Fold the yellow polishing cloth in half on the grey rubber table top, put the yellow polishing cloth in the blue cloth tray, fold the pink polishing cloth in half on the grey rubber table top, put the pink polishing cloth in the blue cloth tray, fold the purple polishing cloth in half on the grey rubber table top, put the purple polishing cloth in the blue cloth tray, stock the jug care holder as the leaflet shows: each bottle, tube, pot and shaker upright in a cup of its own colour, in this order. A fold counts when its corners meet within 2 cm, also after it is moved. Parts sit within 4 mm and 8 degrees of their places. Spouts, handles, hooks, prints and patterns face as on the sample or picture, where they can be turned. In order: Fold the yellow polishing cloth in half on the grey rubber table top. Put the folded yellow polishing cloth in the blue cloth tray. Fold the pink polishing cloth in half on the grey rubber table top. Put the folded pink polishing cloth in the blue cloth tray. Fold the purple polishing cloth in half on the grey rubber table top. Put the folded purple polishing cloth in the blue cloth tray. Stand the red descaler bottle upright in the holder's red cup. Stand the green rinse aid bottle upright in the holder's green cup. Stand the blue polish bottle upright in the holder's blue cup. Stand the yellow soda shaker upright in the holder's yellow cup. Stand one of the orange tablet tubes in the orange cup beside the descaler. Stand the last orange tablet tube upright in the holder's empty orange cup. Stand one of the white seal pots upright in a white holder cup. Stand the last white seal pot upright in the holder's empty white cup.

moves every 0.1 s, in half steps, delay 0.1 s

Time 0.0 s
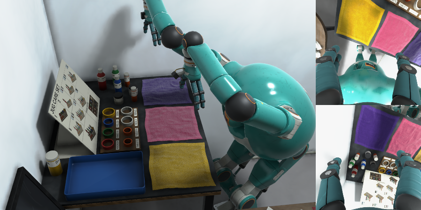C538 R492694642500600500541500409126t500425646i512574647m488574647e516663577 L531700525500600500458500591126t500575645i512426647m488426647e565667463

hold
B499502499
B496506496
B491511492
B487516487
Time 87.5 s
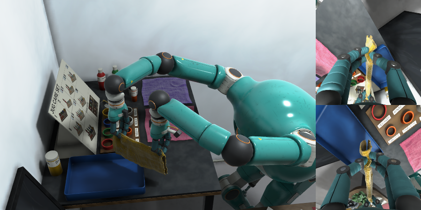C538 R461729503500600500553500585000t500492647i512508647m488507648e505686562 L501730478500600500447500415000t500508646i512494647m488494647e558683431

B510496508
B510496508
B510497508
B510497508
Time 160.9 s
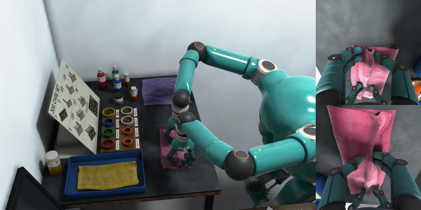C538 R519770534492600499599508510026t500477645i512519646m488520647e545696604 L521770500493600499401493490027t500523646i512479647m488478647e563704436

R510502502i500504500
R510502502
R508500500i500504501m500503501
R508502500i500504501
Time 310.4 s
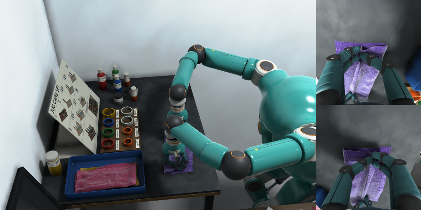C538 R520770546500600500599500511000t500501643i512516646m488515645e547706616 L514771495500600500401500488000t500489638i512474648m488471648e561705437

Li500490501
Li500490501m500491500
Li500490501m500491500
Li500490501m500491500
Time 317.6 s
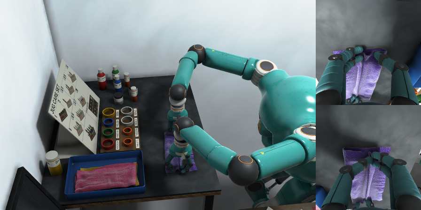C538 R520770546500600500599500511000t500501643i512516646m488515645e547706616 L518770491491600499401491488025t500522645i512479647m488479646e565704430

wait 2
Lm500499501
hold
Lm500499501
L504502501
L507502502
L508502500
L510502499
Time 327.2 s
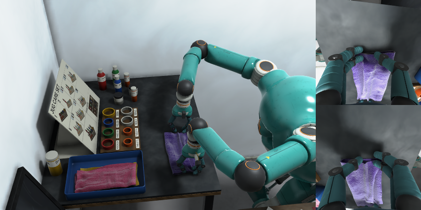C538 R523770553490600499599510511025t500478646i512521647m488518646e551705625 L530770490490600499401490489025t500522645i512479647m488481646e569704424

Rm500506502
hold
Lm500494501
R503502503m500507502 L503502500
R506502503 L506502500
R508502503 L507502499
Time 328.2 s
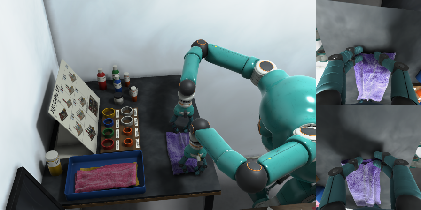C538 R525770554490600499599510511025t500478646i512521647m488519646e552705627 L532770489490600499401490489026t500522645i512479647m488479646e570704423

R508502503m500508501 L507502499
R507502502 L507502499
hold
hold
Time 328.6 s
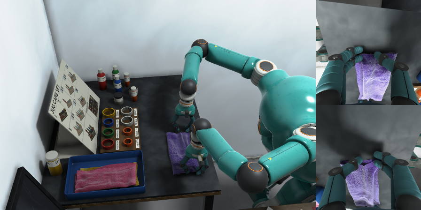C538 R527770555490600499599510511026t500478646i512521647m488521646e552705627 L534770489490600499401490489026t500522645i512479647m488479646e571703422

Lm500494502
Rm500506502
hold
R500500500m500505502 L500500500
R500494500 L500494500
R500486500 L500486500
R500480500m500503501 L500480500
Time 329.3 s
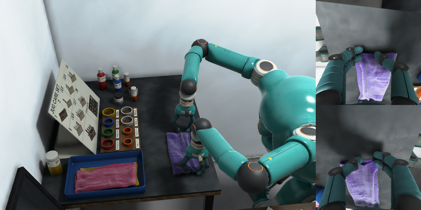C538 R527769555491600499599510511027t500478646i512521647m488523647e552705627 L534770489490600499401490489027t500522645i512479647m488477648e571703422

R499478499501500499500m500498500 L496480501501500499500m500502499
R493480493501500496500m500495499 L491482503501500496500m500504498
R487482490500500494500 L487484507502500493500m500505498
R482486487502500493500 L481486510502500493500m500503499
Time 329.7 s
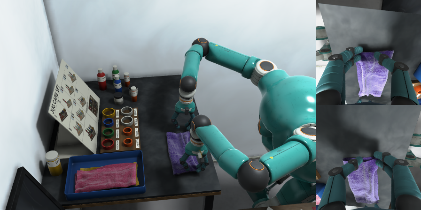C538 R526765554493600500599507512027t500478646i512521647m488523648e551703626 L533765489493600499401493489027t500522645i512479647m488477647e570702423

R478488483502500493500m500498499 L476488512500500494500
R474490478500500494500 L470490515500500494500
R471492478500500494500 L469492516500500494500
R475496480501500496500 L473496515500500494500
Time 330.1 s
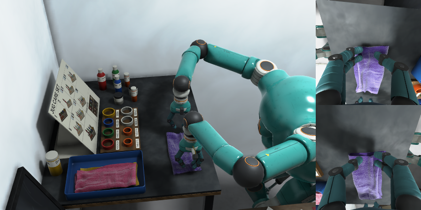C538 R521762550498600500599502512026t500478646i512521647m488520647e548703619 L527763492498600500401498489026t500522645i512479647m488479646e566702429

R482500484500500497500 L481500510
R490500493 L490500504
L496500501500500500500
R500500500
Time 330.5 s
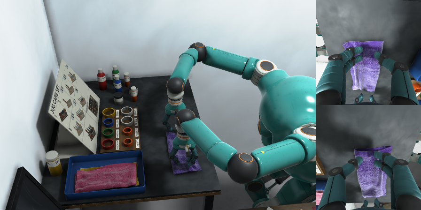C538 R518762547500600500599500512026t500478646i512521647m488520647e547704616 L524763494500600500401500489026t500522645i512479647m488479646e565702431

hold
Rt500498500i500502500m500502500 Lt500502500i500498500m500499500
R494500500501500499500 L494500497501500499500
R487500498500500497500 L487500496500500497500
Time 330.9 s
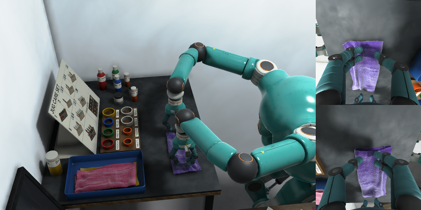C538 R517762547500600501599500512028t500477646i512522647m488521647e547704616 L523762494500600500401500489028t500523646i512478647m488478647e564702431

R480502497500500494500 L480504494500500494500
R476506495500500494500 L475506491500500494500
R477508497500500494500 L476508490500500494500
R480508497500500494500 L480508491500500494500
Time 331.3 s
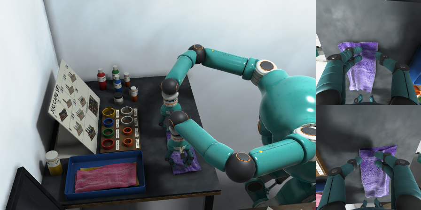C538 R513762547504600501599496511029t500476646i512522647m488522647e546705613 L519763492504600500401504489029t500524646i512478647m488478647e563703433

R486508497502500493500 L485510495500500494500
R490510498 L489512497500498494500
R494512500500500497500 L494514497
R497516500 L499514499
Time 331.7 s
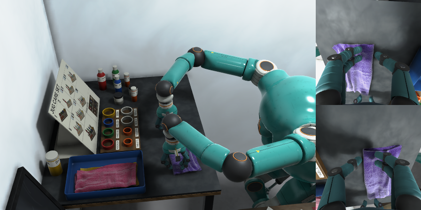C538 R511765546508600501599492511029t500476646i512522647m488522647e545707610 L516766491509600501401509488029t500524646i512477647m488478647e561706435

R499520499 L499518499
R500522500 L499520499
R500518500 L500516500
R500512500 L500510503
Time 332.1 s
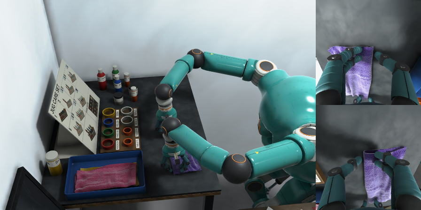C538 R510769546508600501599491511029t500476646i512522647m488522647e544709610 L516770491508600501401508488029t500524646i512477647m488478647e561707435

R500506500 L500506500
hold
hold
hold
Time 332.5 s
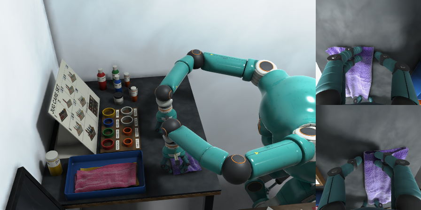C538 R510770546508600501599492511029t500476646i512522647m488522647e544709610 L516771491508600501401508488029t500524646i512477647m488478647e561708435

R500500500
R500502500 L500502500
R500504500 L500504500
R500504500 L500504500
R500504500 L500504500
R500506500 L500506500
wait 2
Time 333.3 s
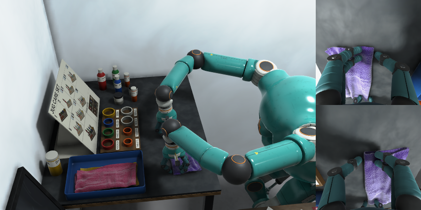C538 R510770546508600501599492511029t500476646i512523647m488522647e544710610 L516771491508600501401508488029t500524645i512478647m488478646e561708435

L500504500
Rm500501500
Rt500500499
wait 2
Rt500504500i500495500m500496500 Lt500495500i500505500m500504500
R503502500 L503504500
R506502500m500496500 L507504502i500505500m500505500
R507502502t500504500i500495500m500495500 L507504502t500495500i500505500m500505500
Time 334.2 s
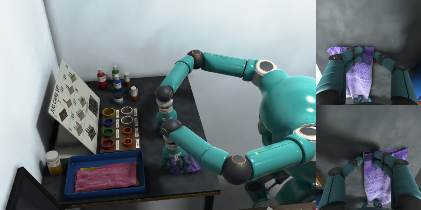C538 R511771546508600501599492512024t500479645i512520647m488520646e544710610 L517771491508600501401508488023t500520645i512481647m488480646e561708435

R507502502t500504500i500495500m500496500 L507502502t500495500i500505500m500504500
R506502500i500495500m500496500 L507502502t500495500i500505500m500504500
R506504500t500504500i500495500m500496500 L507504502t500495500i500505500m500504500
R507504502t500504500i500495500m500496500 L507504502t500494500i500505500m500504500
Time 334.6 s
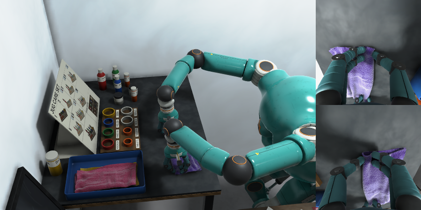C538 R512771546508600501599492512015t500483645i512515646m488515646e544710611 L518771491508600501401508488014t500517646i512486647m488484646e562708434

R507502502i500496500 L508504500t500499500i500505500m500504500
R506504500t500504500i500496500m500497501 L506504500t500502500i500505500m500504501
Rt500505500i500496500m500497501 Li500505500m500504501
Rt500503500i500496500m500497501 L503504500i500505500m500504501
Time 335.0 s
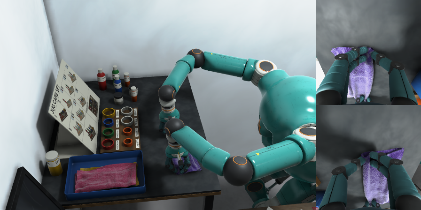C538 R514770546508600501599492512009t500485646i512511646m488510646e545709611 L519771492508600501401508488008t500515646i512491647m488489646e562708434

Rt500500499i500495500m500495500 Li500506500m500505500
Rt500500499i500494500m500494500 Li500506500m500506500
Rm500494499 Li500507499m500506499
Ri500493499m500493499 Lm500507499
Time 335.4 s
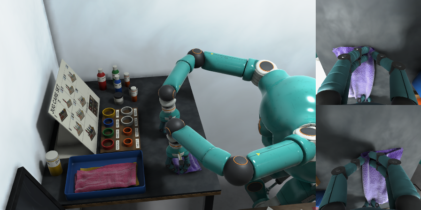C538 R514770546508600501599492512008t500483646i512508648m488507647e545709612 L520771492508600501401508488006t500517646i512495648m488493648e562708433

R497506500i500499499m500493499 Lt500497499i500504498m500503498
Rt500508497i500493497m500494497 Lt500491497i500507497m500507497
R497506500t500514495i500489495m500490495 L496506499t500485494i500511494m500512494
Rt500518493i500486494m500487493 Lt500483493i500512494m500514494
L497504500500500500500
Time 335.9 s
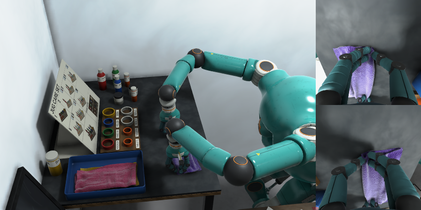C538 R514770546508600501599492512000t500487645i512504646m488504646e545709612 L520771492508600501401508488002t500515645i512498647m488494647e562708433

hold
R499498501 L499498499
R499490501 L500490500
R500474500 L501474501
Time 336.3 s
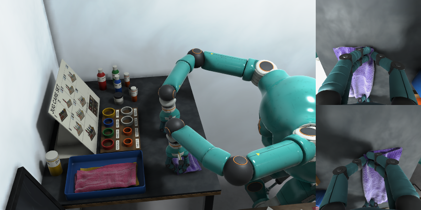C538 R514769546508600501599492512000t500488645i512503646m488504646e545709612 L519770492508600501401508488000t500514645i512498646m488496647e562707433

R503460500 L504460501i500512494
R508452500501502504500 L507452502500500503500
R510450499500502508500 L510450502498500507500
R510448499500500508500 L510450502500502508500
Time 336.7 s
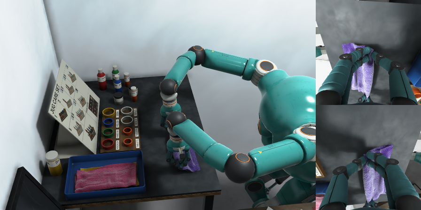C538 R515761546506600501599494511000t500488645i512503646m488503646e545705612 L520762492507600501401507488000t500514645i512498646m488497646e563704433

R510448499498500507500 L508448503500502508500
R507450499500498506500 L507448502498498507500
R501450499500496503500 L503450500499496504500
R496450496499494501500 L501452499500494500500
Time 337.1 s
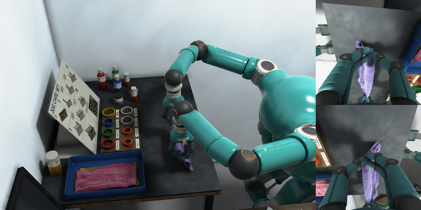C538 R517750546501600501599499512000t500488645i512503646m488503646e547700613 L522750492500600500401500488000t500514645i512498646m488497646e565699432

R492450494500494500500 L500450497500494500500
R487452493500492500500 L499452499500494500500
R483454491500492500500 L500456497500492500500
R483464494500494500500 L500464497
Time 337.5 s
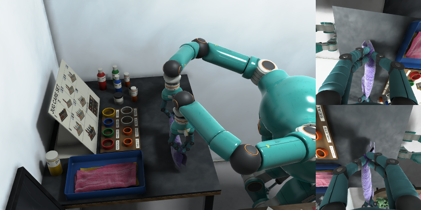C538 R514739545500600500599500517000t500488645i512503646m488503646e547695611 L522740492501600500401501483000t500514645i512498646m488497646e566694433

R487474496 L500474497500496500500
R493488498501498501500 L500486500
R499496499 L499494501
hold
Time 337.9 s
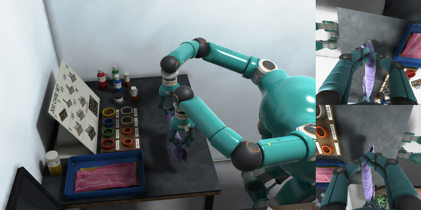C538 R512734544500600501598500520000t500488645i512503646m488503646e547693607 L522735492500600500402500480000t500514645i512498646m488497646e567691433

R500500500
hold
hold
hold
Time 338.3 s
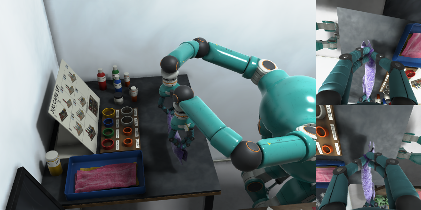C538 R512734544500600501598500520000t500488645i512503646m488503646e547693607 L522734492500600500402500481000t500514645i512498646m488497646e567691434

hold
hold
hold
hold
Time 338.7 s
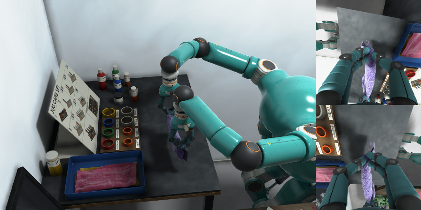C538 R512734544500600501598500519000t500488645i512503646m488503646e547693607 L522735492500600500402500481000t500514645i512498646m488497646e567691434

hold
hold
hold
R497498500499498499500 L501498501500496500500
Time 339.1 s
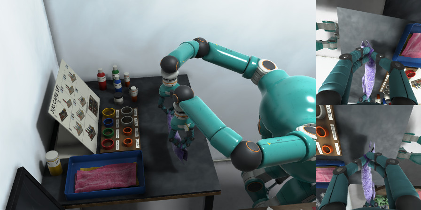C538 R512734544500600501598500519000t500488645i512503646m488503646e547693607 L522735492500600500402500481000t500514645i512498646m488497646e566691434

R494498500499494499500 L506498503500494500500
R492496500500490500500 L510496507500490500500e504488501
R489494500500486500500 L510494510500486500500
R487494501500484500500 L511494512500484500500
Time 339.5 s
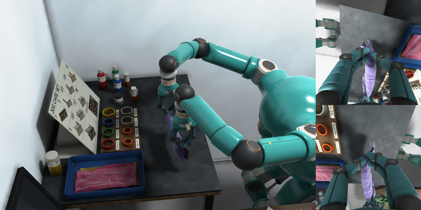C538 R511733544500600500597499525000t500488645i512503646m488503646e547693607 L523734493500600500403500475000t500514645i512498646m488497646e567690434

R484494501499484501500 L513494513500484500500
R486494500499484501500 L514494514500484500500
R486494500500484500500 L514494514500484500500
R486492500501484501500 L513494513500484500500
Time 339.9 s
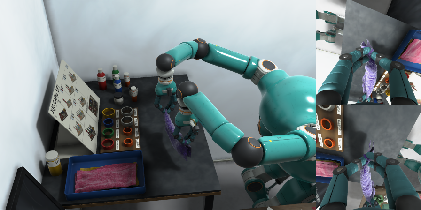C538 R507732544501600500592500538000t500488645i512503646m488503646e547693604 L526732496500600500408500462000t500514645i512498646m488497646e567688435

R486492500501484501500 L514494512500484500500
R487494501500482500500 L514494512500484500500
R487494501500482500500 L513492513500484500500
R484494501499484501500 L513492513500482500500
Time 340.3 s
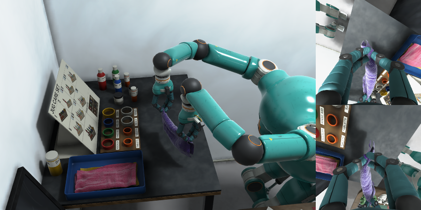C538 R505730544500600500587500549000t500488645i512503646m488503646e546693603 L529731498500600500412500452000t500514645i512498646m488497646e567687436

R484494501499484501500 L513494513500482500500
R487494501500484500500 L513494513500486500500
R489494500500486500500 L511494512500486500500
R492496500500490500500 L508496509500488500500
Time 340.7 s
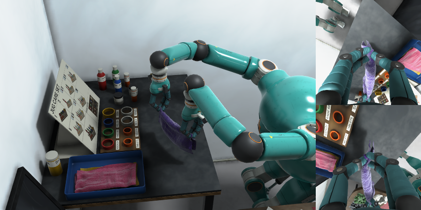C538 R501729544500600500580500560000t500488645i512503646m488503646e546693600 L532729502500600500420500440000t500514645i512498646m488497646e567685437

R493498501500494500500 L506498506
R497498500500496500500 L503498503500498500500
hold
R500500500
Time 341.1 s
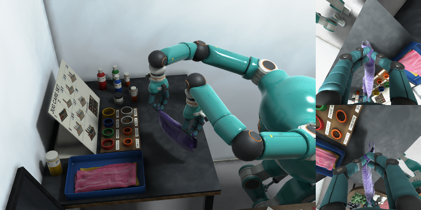C538 R500728544500600500578500562000t500488645i512503646m488503646e546692599 L533729502500600500422500438000t500514645i512498646m488497646e567684438

hold
hold
B503500504
B511499516
B522498532
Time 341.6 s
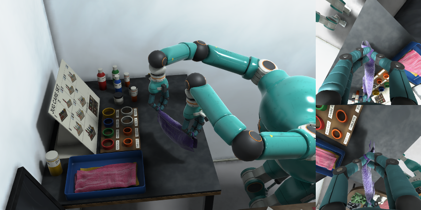C538 R500728543500600500578500563000t500488645i512503646m488503646e543692597 L532729501499600500422499437000t500514645i512498646m488497646e567684436

L496504499 B533498547
B541498558
B546498565
B547498568
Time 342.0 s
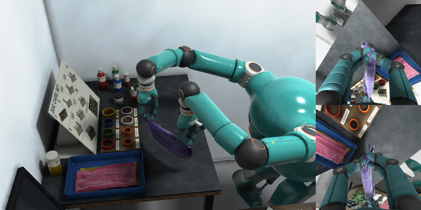C538 R485728519500600500567500574000t500488645i512503646m488503646e517692577 L523729483500600500433499426000t500513645i512498646m488497646e568684422

B545498565
B540498558
B532498546
B522498532
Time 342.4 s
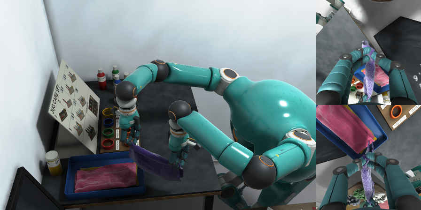C538 R472729489501600500554500584000t500488645i512503646m488503646e497692556 L516729460500600500446500416000t500513645i512498646m488497646e571684410

B510499515
hold
hold
hold
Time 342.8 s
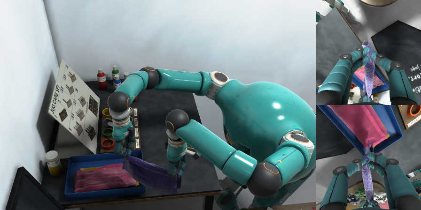C538 R469728478500600500548500587000t500488645i512503646m488503646e490692547 L515729452500600500451500413000t500513645i512498646m488497646e572684405

hold
hold
hold
hold
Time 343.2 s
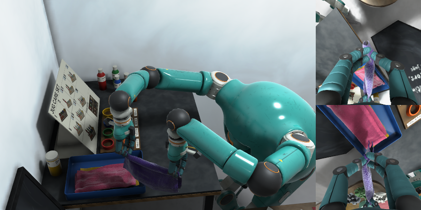C538 R469728478500600500549500587000t500488645i512503646m488503646e490692547 L515729452500600500451500413000t500513645i512498646m488497646e572684405

hold
hold
hold
hold
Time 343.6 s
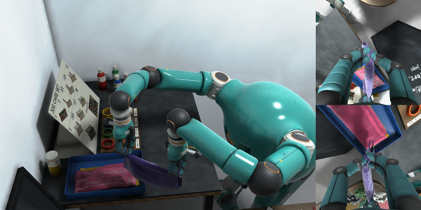C538 R469728478500600500549500587000t500488645i512503646m488503646e490692547 L515729452500600500451500413000t500513645i512498646m488497646e572684405

hold
hold
hold
hold
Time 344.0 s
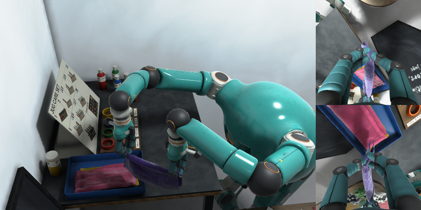C538 R469728478500600500549500587000t500488645i512503646m488503646e490692547 L515729452500600500451500413000t500513645i512498646m488497646e572684405

hold
hold
R494500500500498500500 L496500504500498500500
R487502501500496500500e503492497 L490502507500496500500
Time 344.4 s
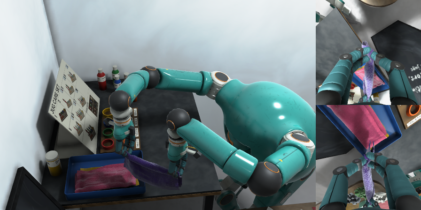C538 R469728478500600500549500587000t500488645i512503646m488503646e490692547 L515729452500600500451500413000t500513645i512498646m488497646e572684405

R479502501500494500500e506488497 L484502512500494500500
R470500501500492500500e506492492 L478502518500492500500
R463502502500488500500 L473502524500488500500
R459504504499486501500 L467502526500486500500
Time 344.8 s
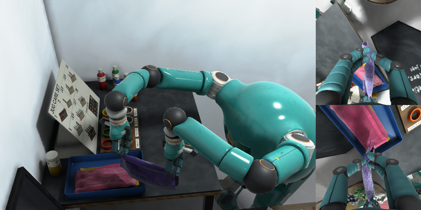C538 R464729479501600500544500590000t500488645i512503646m488503646e491691545 L511730455500600499456500410000t500513645i512498646m488497646e567684410

R453506503500486503500 L466502531500484500500
R450504503501484501500 L464504532501484501500
R455504502500484500500 L464504532501484501500
R456504503500484503500 L464504532500484500500
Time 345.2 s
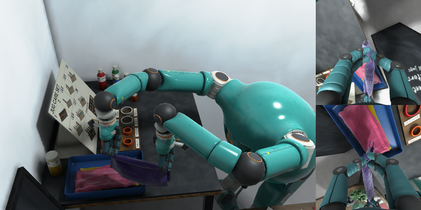C538 R454729479501600500533500594000t500488645i512503646m488503646e493692539 L503730462500600500467500406000t500513645i512498646m488497646e561684417

R459504506500484506500 L464502532501484501500
R463502505498484507500 L466502531501484504500
R466500505498484510500 L470502529501484504500
R467502504498484510500 L470502529501484504500
